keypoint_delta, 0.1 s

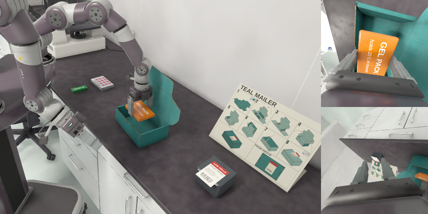R -151 605 628, 76 64 -12, -34 55 77, 39. L -23 717 1000, 0 100 0, 82 1 58, 90. Base. Camera 838, 6 57 82, 99 -10 0

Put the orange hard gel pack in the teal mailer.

R500500500 L502506501497499497504499502 B500500500
